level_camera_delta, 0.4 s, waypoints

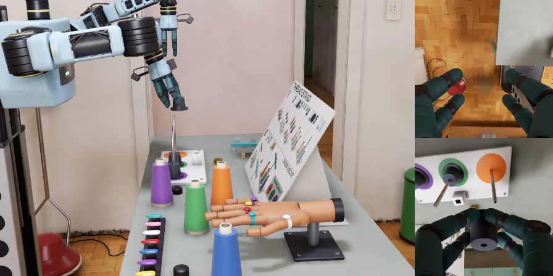R -116 318 1571, 35 94 -3, 6 1 100, 4, tips 19 -13 127, 19 8 126, -19 23 131, -19 -23 131. L -144 200 1921, 0 100 0, 6 0 -100, 50, tips 19 33 131, 19 -33 131, -19 -33 131, -19 33 131. Base. Camera 510, -1 27 96, 100 3 0

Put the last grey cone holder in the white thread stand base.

R481595518500500500499t500500500i500500500m500483494r500518493 L500500500500500500499t500500500i500500500m500500500r500500500 B500500500
